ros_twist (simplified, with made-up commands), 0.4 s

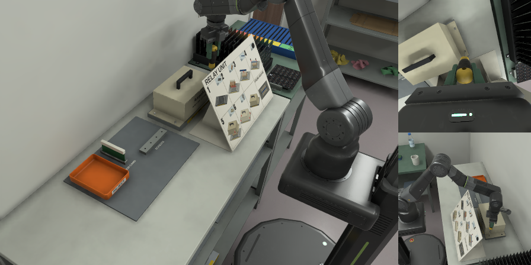R 631 -260 198, 0 0 -100, -34 -94 0, 31. Base. Camera 74 901 934, 34 -66 -68, -87 -50 5

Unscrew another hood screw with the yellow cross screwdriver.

twist: {linear: {x: -0.004, y: -0.005, z: -0.001}, angular: {x: 0.00, y: 0.01, z: -1.98}}
gripper: {position: 0.022}
cmd_vel: {linear: {x: 0.000, y: 0.000}, angular: {z: 0.000}}
